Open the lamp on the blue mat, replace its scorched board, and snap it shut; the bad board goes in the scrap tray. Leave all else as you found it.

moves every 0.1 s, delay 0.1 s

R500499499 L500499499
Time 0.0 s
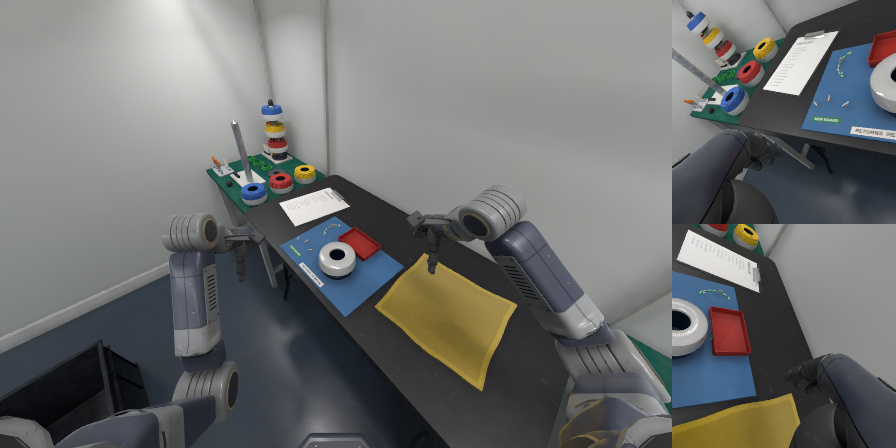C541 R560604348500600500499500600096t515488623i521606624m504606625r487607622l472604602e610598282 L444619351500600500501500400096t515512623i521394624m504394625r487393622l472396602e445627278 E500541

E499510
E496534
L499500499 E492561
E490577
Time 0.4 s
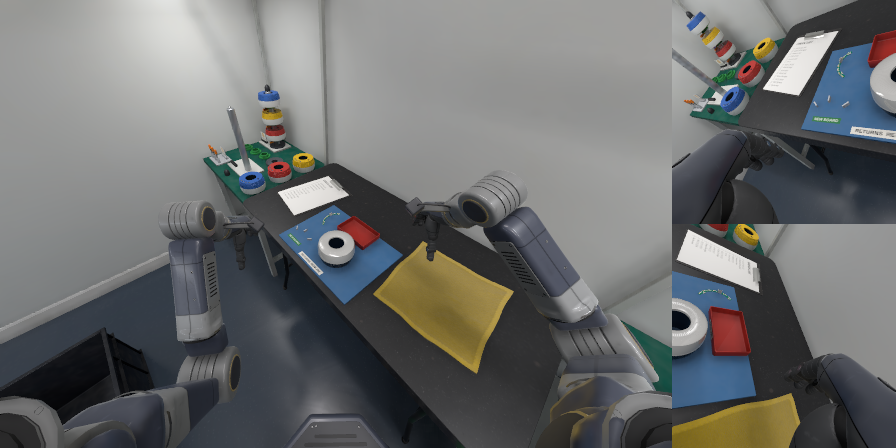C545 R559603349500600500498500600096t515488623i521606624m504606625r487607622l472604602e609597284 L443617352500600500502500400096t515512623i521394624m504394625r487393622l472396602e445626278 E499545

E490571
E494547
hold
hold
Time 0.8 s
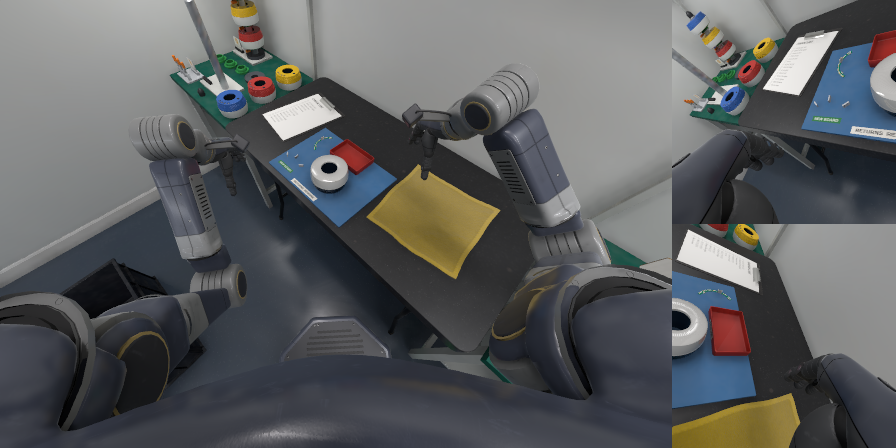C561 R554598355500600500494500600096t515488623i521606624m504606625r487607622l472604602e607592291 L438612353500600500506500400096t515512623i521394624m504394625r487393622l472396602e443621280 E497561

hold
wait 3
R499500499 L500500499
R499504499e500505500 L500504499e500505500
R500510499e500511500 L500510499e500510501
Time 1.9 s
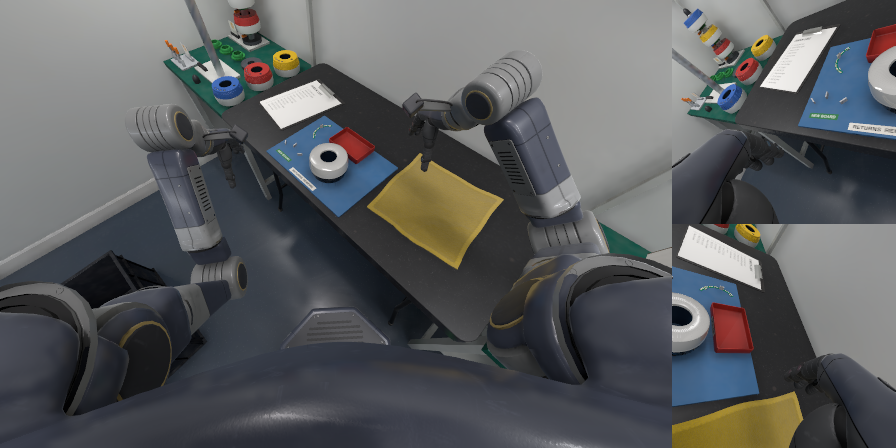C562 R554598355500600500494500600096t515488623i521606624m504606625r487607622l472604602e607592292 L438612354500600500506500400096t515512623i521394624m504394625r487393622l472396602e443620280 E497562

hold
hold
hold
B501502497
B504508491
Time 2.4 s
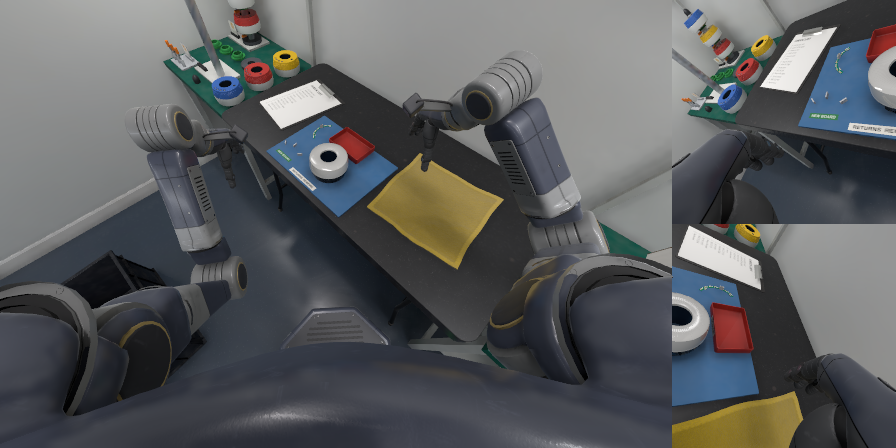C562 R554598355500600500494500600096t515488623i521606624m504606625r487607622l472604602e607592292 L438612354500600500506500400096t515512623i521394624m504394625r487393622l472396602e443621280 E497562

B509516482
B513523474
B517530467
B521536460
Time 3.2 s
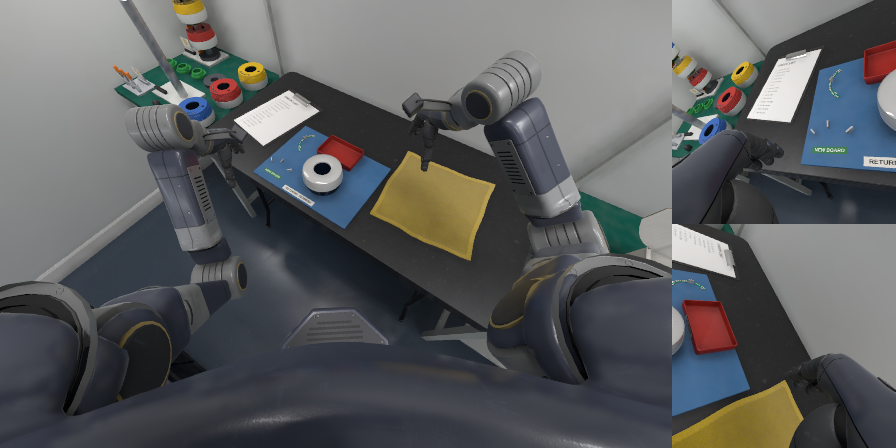C562 R554598356500600500494500600096t515488623i521606624m504606625r487607622l472604602e608592293 L438612354500600500506500400096t515512623i521394624m504394625r487393622l472396602e444621278 E497562

B534556435
B535558433
B536559431
B536559431
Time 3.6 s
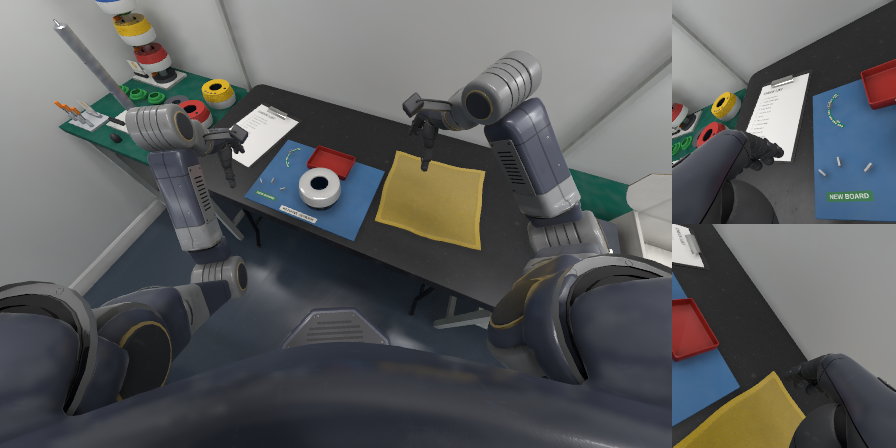C562 R554598356500600500494500600096t515488623i521606624m504606625r487607622l472604602e609592293 L438612354500600500506500400096t515512623i521394624m504394625r487393622l472396602e445620277 E497562

B536558432
B534556434
B532554438
B530551442
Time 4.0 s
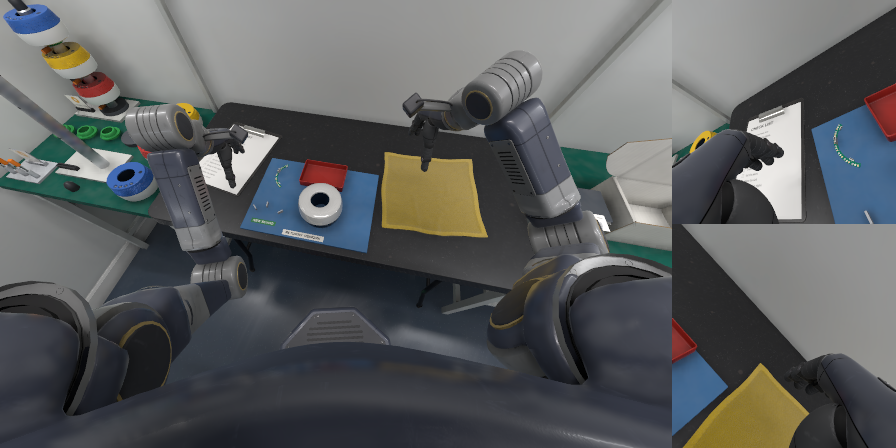C562 R554598355500600500494500600096t515488623i521606624m504606625r487607622l472604602e609592293 L438612354500600500506500400096t515512623i521394624m504394625r487393622l472396602e445620277 E497562

B528546446
B525541451
B521536458
B517531466
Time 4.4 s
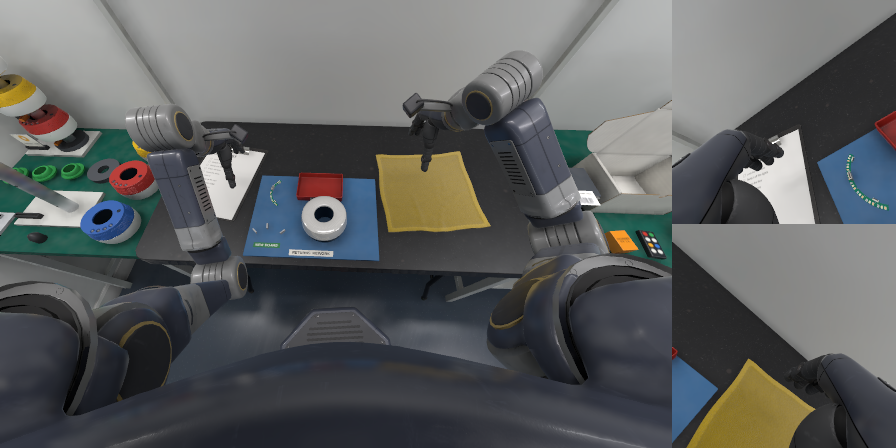C562 R554598355500600500494500600096t515488623i521606624m504606625r487607622l472604602e609592292 L438612353500600500506500400096t515512623i521394624m504394625r487393622l472396602e445620278 E497562

B513524473
B509517481
B505509489
hold
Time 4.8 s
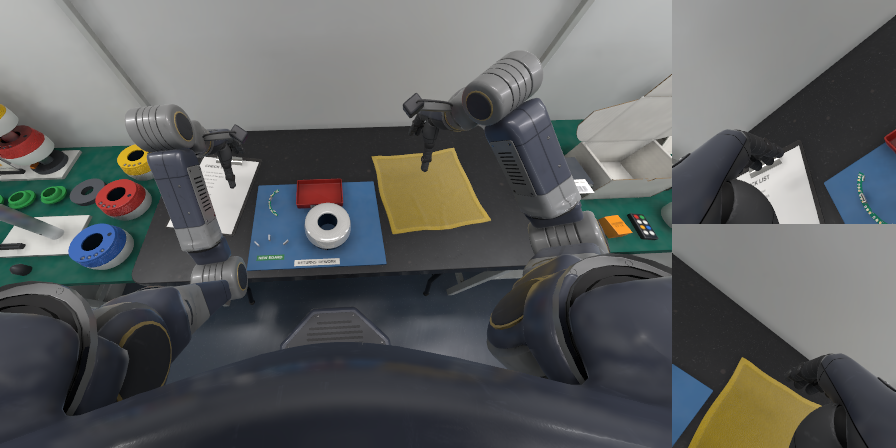C562 R554597355500600500494500600096t515488623i521606624m504606625r487607622l472604602e608592291 L438612353500600500506500400096t515512623i521394624m504394625r487393622l472396602e444620279 E497562

hold
L501499499
hold
hold
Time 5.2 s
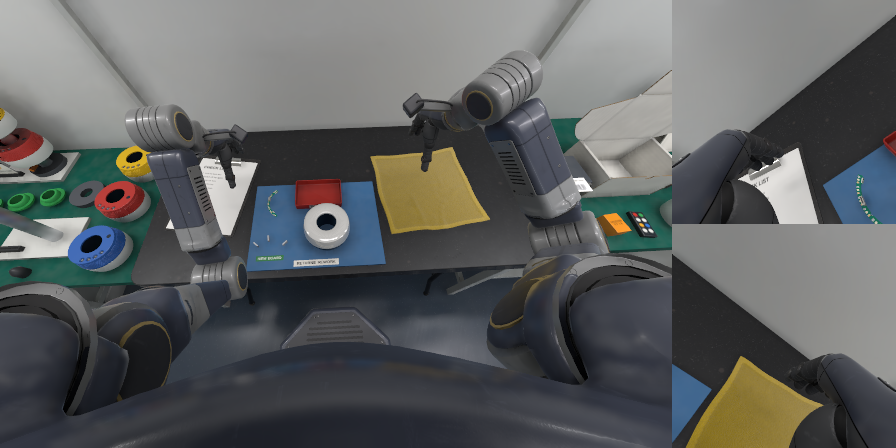C562 R554598355500600500494500600096t515488623i521606624m504606625r487607622l472604602e607592292 L438612354500600500506500400096t515512623i521394624m504394625r487393622l472396602e443621280 E497562

hold
hold
hold
R499500499500499500500
R491502499500495499500e500498502
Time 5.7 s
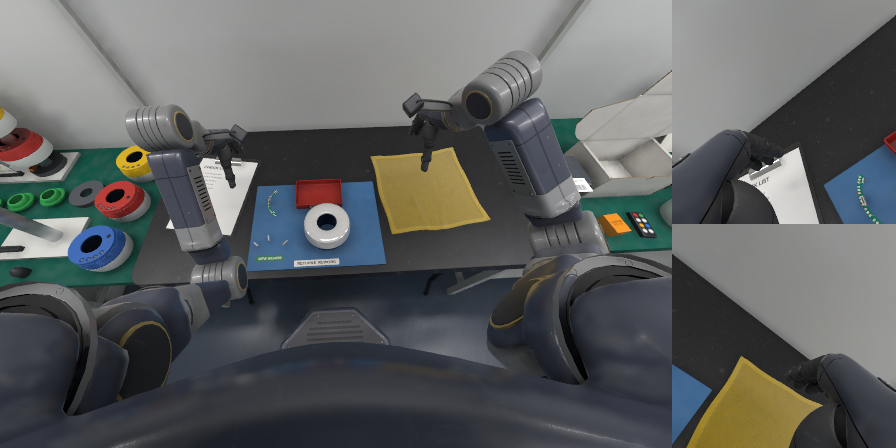C562 R554598355500600500494500600096t515488623i521606624m504606625r487607622l472604602e607592292 L438612354500600500506500400096t515512623i521394624m504394625r487393622l472396602e443621280 E497562

R475507499500486498500e501494505
R458513497501476498500e500490508
R444520491500468498500e499487511
R437527483500463498500e498484514
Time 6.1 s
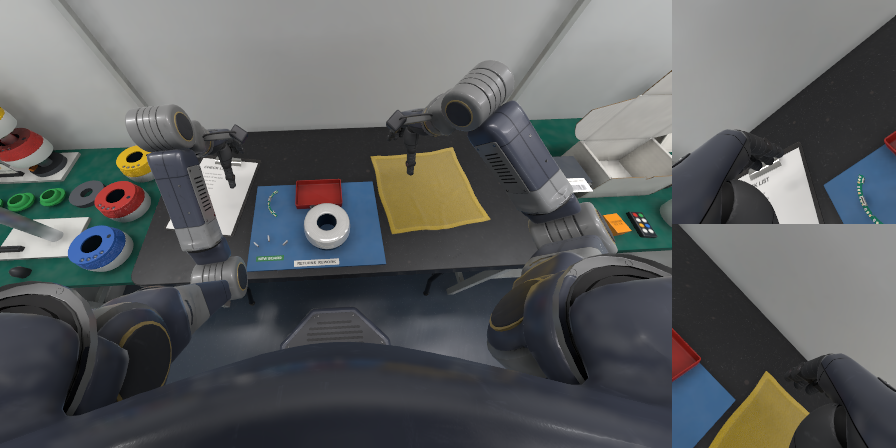C562 R541602354503600500468501595096t515488623i521606624m504606625r487607622l472604602e607589294 L438612354500600500506500400096t515512623i521394624m504394625r487393622l472396602e443621280 E497562

R437531476500462500500e497483514
R442532470499464502500e496482514
R451530468498468503500e495482514
R463526470498475503500e496486511
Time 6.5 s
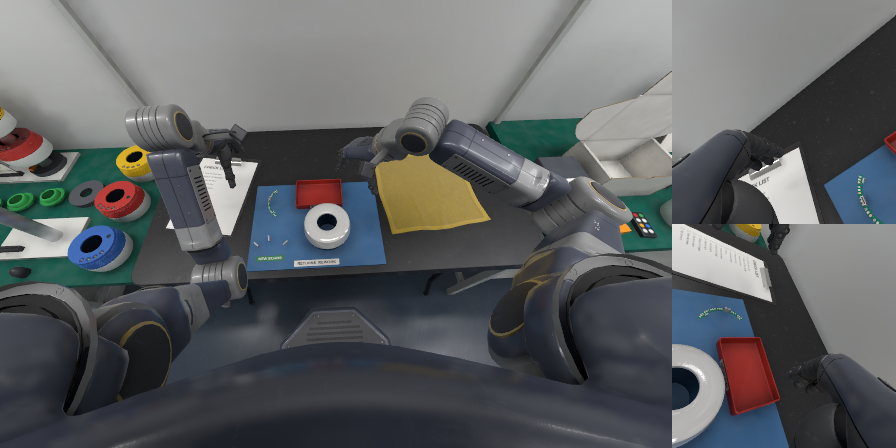C562 R515616344503600500423502563096t515488623i521606624m504606625r487607622l472604602e606581300 L438612354500600500506500400096t515512623i521394624m504394625r487393622l472396602e443620280 E497562

R475519476498483503500e497489508
R486512485499490503500e498493504
R495505493500496502500e500497501
R499500497500499501500
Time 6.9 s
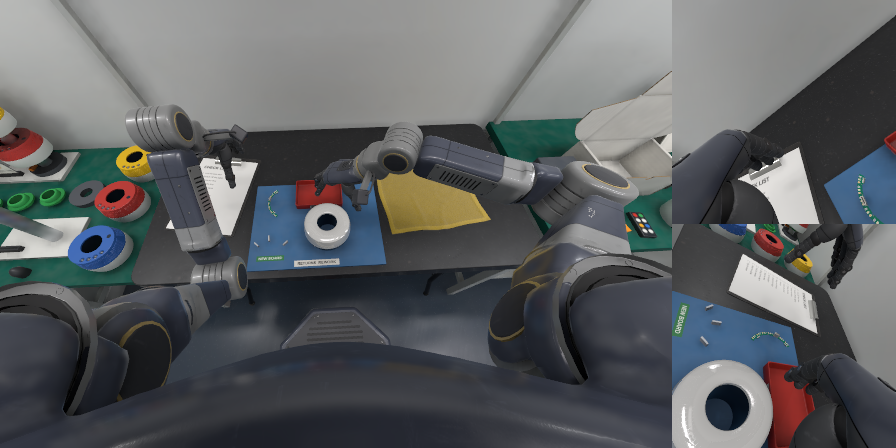C562 R505624335500600499410500544096t515488623i521606624m504606625r487607622l472604602e604576304 L438612354500600500506500400096t515512623i521394624m504394625r487393622l472396602e443621280 E497562

R500499499
hold
hold
L501500499
L503501500500502499500
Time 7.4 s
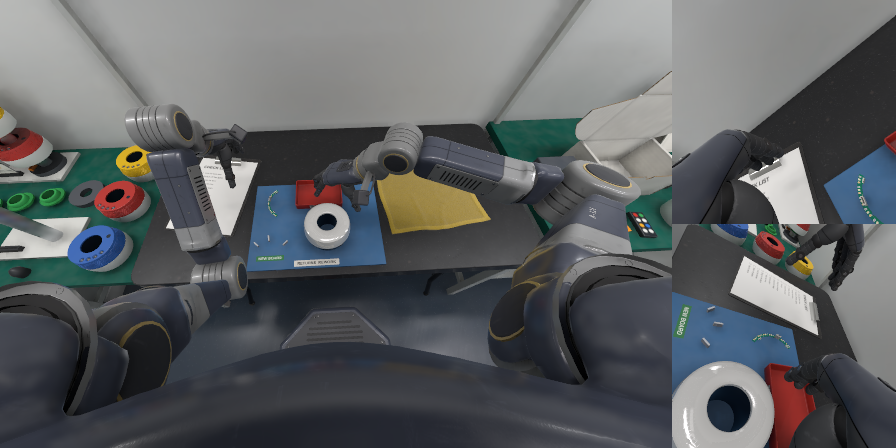C562 R505623335499600498410500544096t515488623i521606624m504606625r487607622l472604602e604576304 L438612354500600500506500400096t515512623i521394624m504394625r487393622l472396602e443620280 E497562

L506502501500504498500e495499499
L509504502500507497500e491499498
L512506503499509496500e489500498
L515508502499510494500e488499497
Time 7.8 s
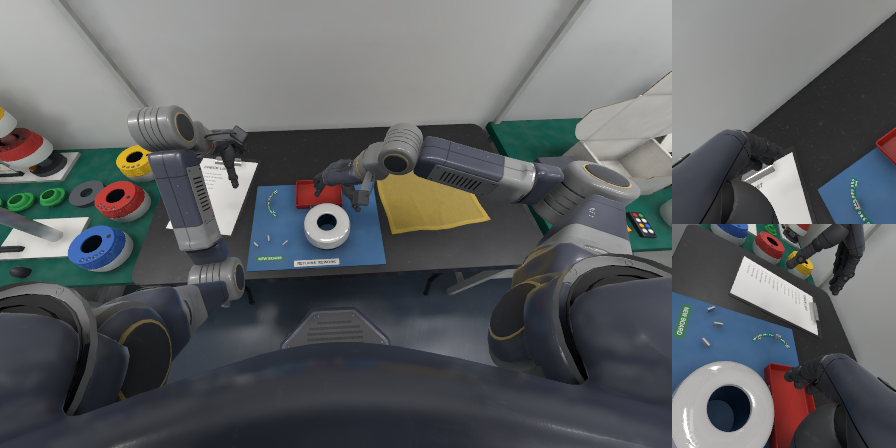C562 R505624335499600498410500544096t515488623i521606624m504606625r487607622l472604602e604576304 L441614354503600499499499400096t515512623i521394624m504394625r487393622l472396602e441621280 E497562

L518509501499512492500e486500495
L520511498498513490500e484500494
L522513496497513488500e483499493
L523514493496513486500e482499491
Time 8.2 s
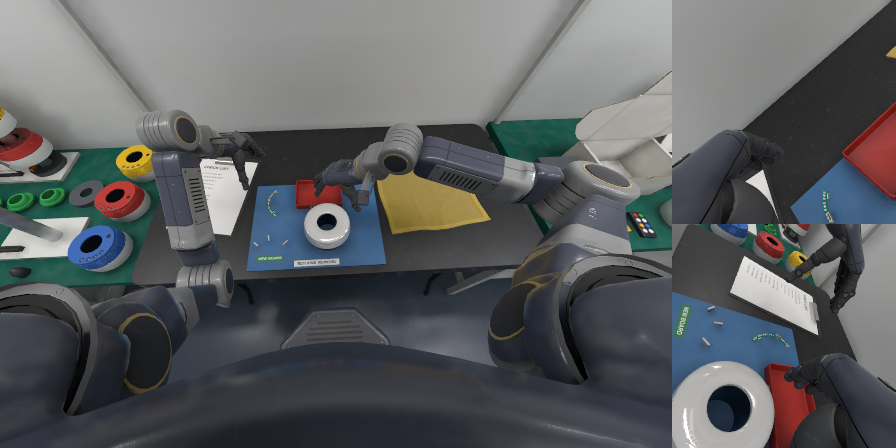C562 R505623335499600498410500544096t515488623i521606624m504606625r487607622l472604602e604576304 L449618355514599495482498402096t515512623i521394624m504394625r487393622l472396602e435620277 E497562

L522514489495513484500e481499490
L521512486494512482500e480498488
L520511484492510480500e481498487
L517509482491508478500e482498485
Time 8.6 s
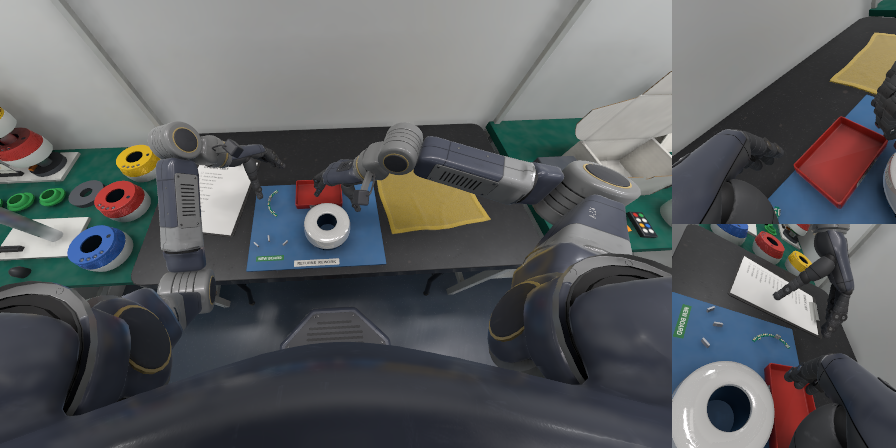C562 R505623335499600498410500544096t515488623i521606624m504606625r487607622l472604602e604576304 L460624351534592483462497408096t515512623i521394624m504394625r487393622l472396602e427620272 E497562

L514506481491505477500e482499484
L511503482491503476500e483499483
L507501484490501476500e485498483
L503498486490498476500e487498483
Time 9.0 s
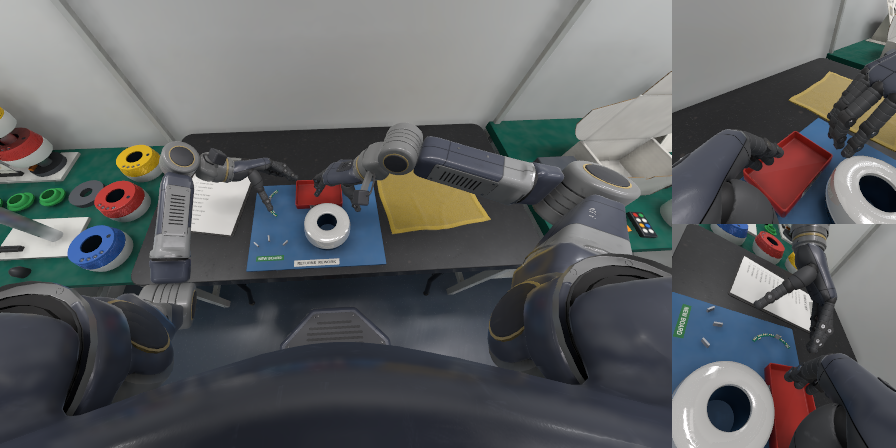C562 R505623335499600498410500544096t515488623i521606624m504606625r487607622l472604602e604576304 L467626342561572468453500412096t515512623i521394624m504394625r487393622l472396602e419620265 E497562

L500497489490496477500e488498483
L496496491490495479500e490498484
L493496494491494480500e491498485
L492497496492494482500e493498487
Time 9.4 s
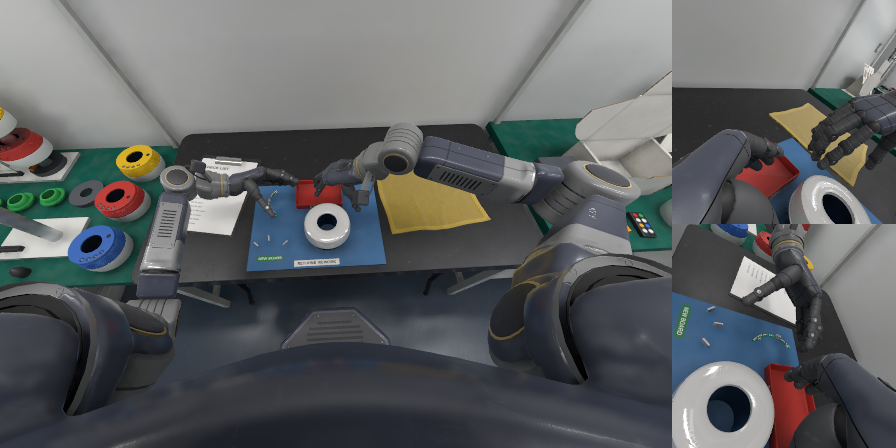C562 R505623335499600498410500544096t515488623i521606624m504606625r487607622l472604602e605576304 L468624338583542463458502409096t515512623i521394624m504394625r487393622l472396602e414619257 E497562

L491497497493494485500e494498489
L491497499494494487500e496499491
L492498499495495490500e497499493
L494499499497497493500e498499496
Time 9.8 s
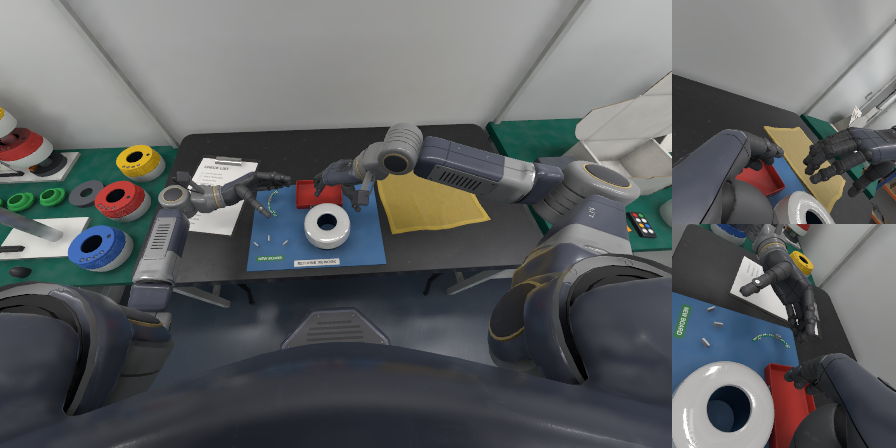C562 R505623335499600498410500544096t515488623i521606624m504606625r487607622l472604602e605576304 L465622337593516468468501405096t515512623i521394624m504394625r487393622l472396602e412619251 E497562

L497499499498498496500e498499498
hold
hold
hold
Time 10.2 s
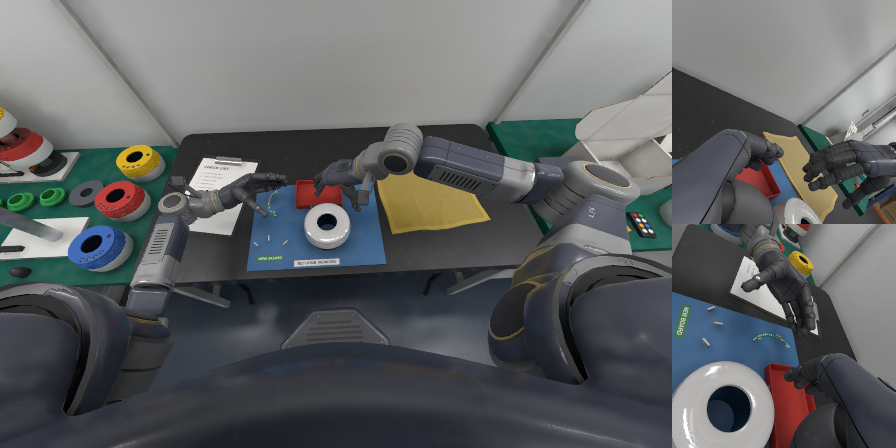C562 R505623335499600498410500544096t515488623i521606624m504606625r487607622l472604602e605576304 L463622337595508471471500404096t515512623i521394624m504394625r487393622l472396602e411618250 E497562

hold
hold
L500499498
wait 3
Rt500499500i500501500
Rt500494498i500507497m500504498r500502499
Rt498486493i500516491m500512493r500508496l500504497
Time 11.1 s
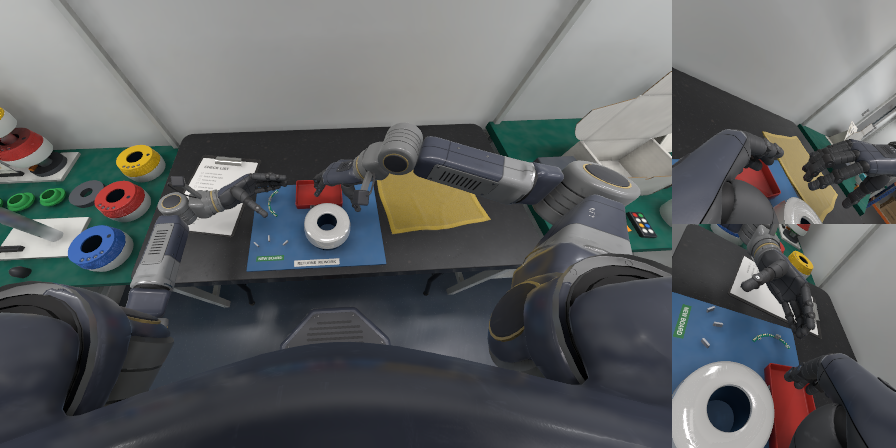C562 R505623335499600498410500544096t515488623i521606624m504606625r487607622l472604602e605576304 L463622337595508471471500404096t515512623i521394624m504394625r487393622l472396602e411618249 E497562

Rt498481488i500520487m500517489r500512493l499510493
Rt501482487i500518487m500516488r500519486l498517485
Rt502489490i500513488m500513489r500513489
Rt502495494i500506493m500508493r500509493l499509491
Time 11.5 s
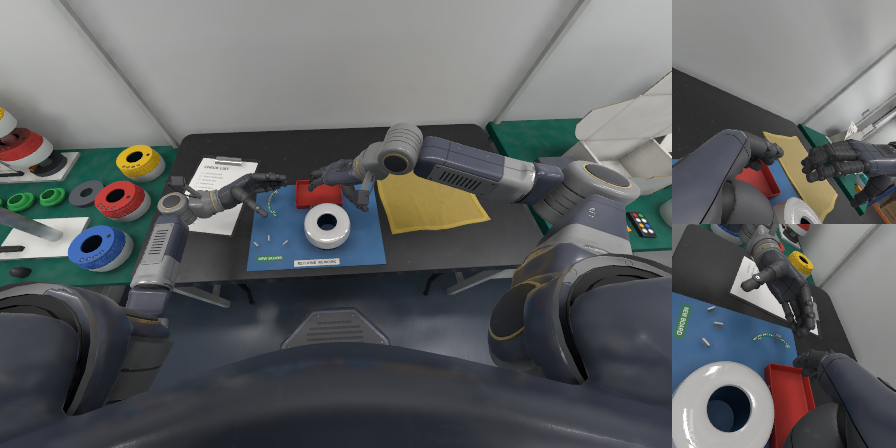C562 R505623335499600498410500544096t514467611i521626612m504624613r487623611l471616593e605576304 L463622337595509471471500404096t515512623i521394624m504394625r487393622l472396602e411618249 E497562

Rt500498497r500506495
Rt500499499l499504495
Rl499504495
Rt498500499l499504495 Lt500502500i500497499m500499500
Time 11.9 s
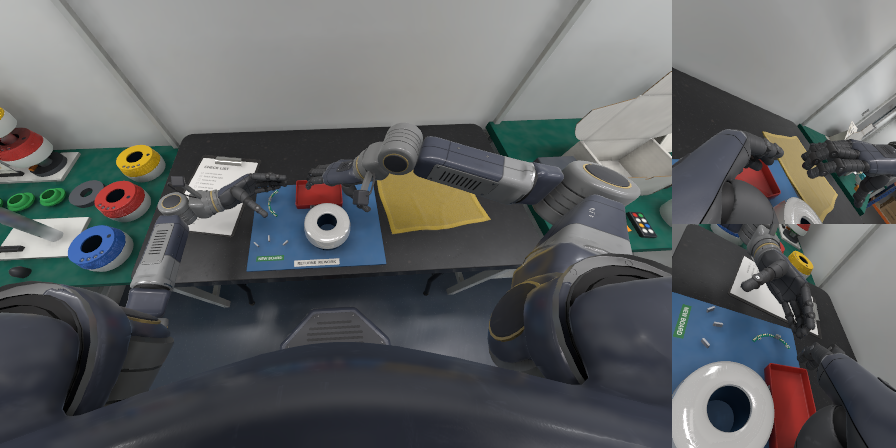C562 R505623335499600498410500544096t515463607i521630607m504630608r487631605l470621588e605576304 L463622337595509471471500404096t515512623i521394624m504394625r487393622l472396602e411618249 E497562

Rt500500499 Lt500508496i500490495m500494497r500497499l500499499
Rl499503496 Lt500516491i500483489m500487492r500492495l499494496
Lt503520487i500480485m500480486r500482488l498487490
Lt500516488m500486489r500480486l498484486
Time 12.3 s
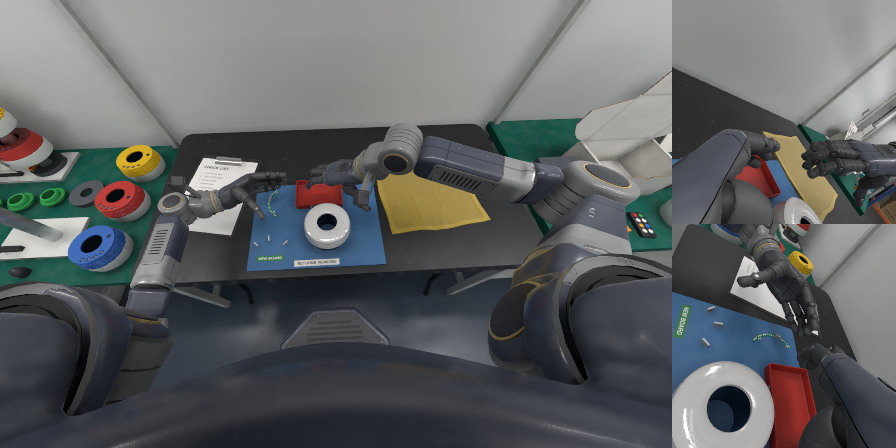C562 R505623335499600498410500544096t515464606i521630607m504630608r487631604l470623586e605576304 L463622337595509471471500404096t515523617i521383618m504385620r487388619l472393601e411618249 E497562

Lt501510492i500491492m500491493r500486489l498485485
Lt498504496m500494495r500493494
Lt497501498r500497497l499494493
Lt498500499l499497496
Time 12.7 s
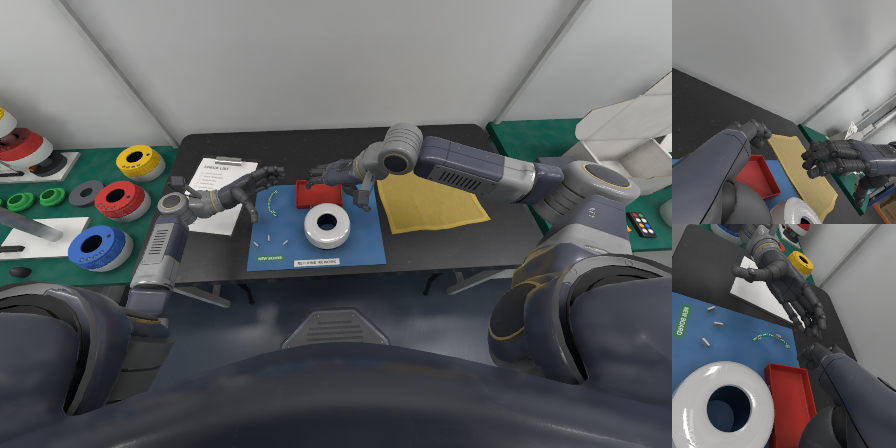C562 R505623335499600498410500544096t515464606i521630607m504630608r487631604l470623586e605576304 L463622337595509471471500404096t515536607i521371608m504371610r487370606l470378587e411618249 E497562

R499503496 L503502498t500500499i500500499
R496509492 L506507497500500499500
R491517486 L509513495500500498500
R488525480 L513519494500500497500
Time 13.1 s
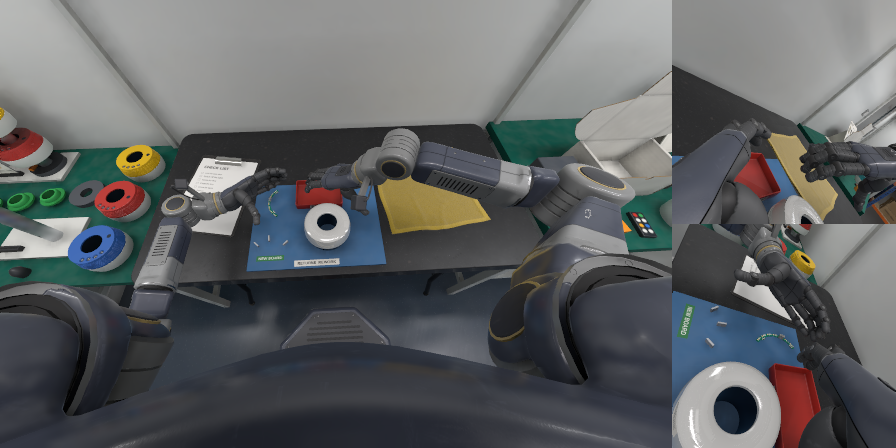C562 R504626333499600498410500544096t515464606i521630607m504630608r487631604l470623586e604577304 L465624336595508471471500404096t515536606i521371607m504369608r487369605l470377586e412619249 E497562

R488528480 L513518494499500497500
R491526484 L510513495
R494522490 L505507497500500499500
R497517494e497508498
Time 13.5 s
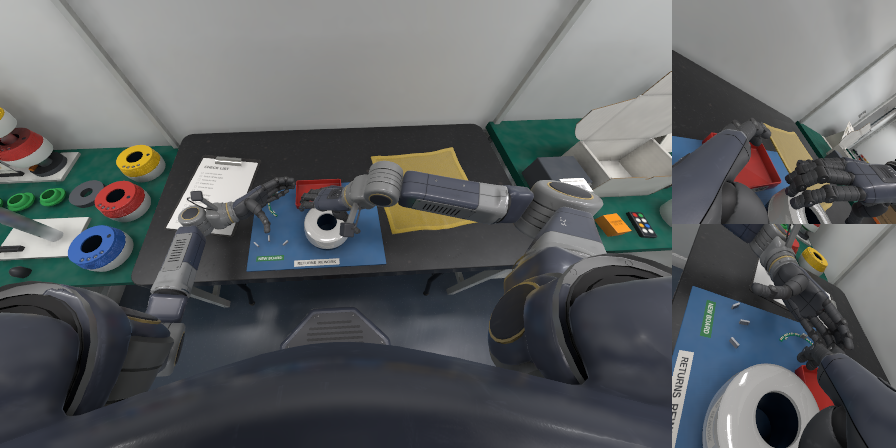C562 R499639325499600498410500544096t515464606i521630607m504630608r487631604l470623586e600587303 L469631334596504471471500404096t515536606i521371607m504369608r487369605l470377586e418622248 E497562

R499510496
hold
hold
Rt500502502i500498502m500498502r500498502l501498502
Rt500509508i500490509m500490509r500490509l502490510
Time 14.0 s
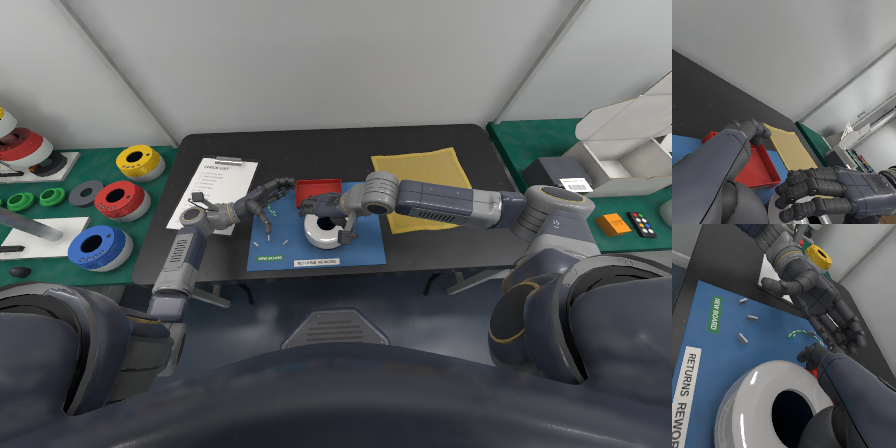C562 R498642324499600498410500544096t515464606i521630607m504630608r487631604l470623586e600588302 L469631334596503471471500404096t515536606i521371607m504369608r487369605l470377586e418622248 E497562

Rt500512510i500488510m500488510r500488510l502488511
Rt500510508i500487509m500488509r500487510l501488510
Rt500508505i500491506r500487508l500495504
R501501499t500504503i500496501m500498500r500495503l499502498
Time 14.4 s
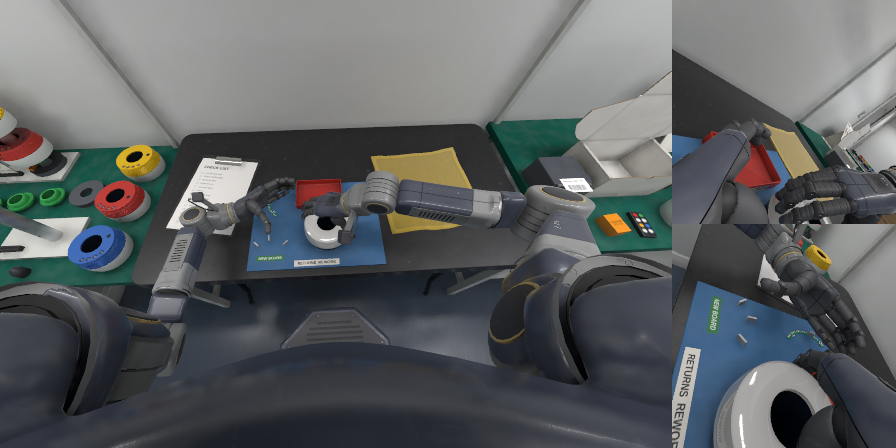C562 R498642325499600499410500544096t515473614i521621615m504621617r487619614l473609599e600588302 L469631334596504471471500404096t515536606i521371607m504369608r487369605l470377586e418622248 E497562

Rt500514506i499488505m500493501r500496501
Rt501533510i499478506m500488501r501493502
Rt502545510i499472508m500484503r501492503
Ri499472507m500484503
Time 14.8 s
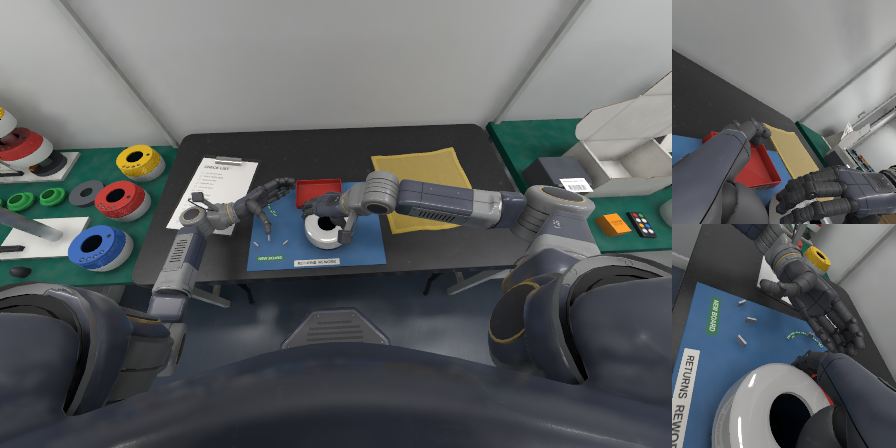C562 R498641325498600499410499544096t516479618i521617617m504618617r487616616l472608600e600588302 L469631334596503471471500404096t515536606i521371607m504369608r487369605l470377586e418622248 E497562

Rt501547506i499467509m501479506r501492503l500499501
Rt500547506m501478506r501491503
Rt499546506i498466509
hold
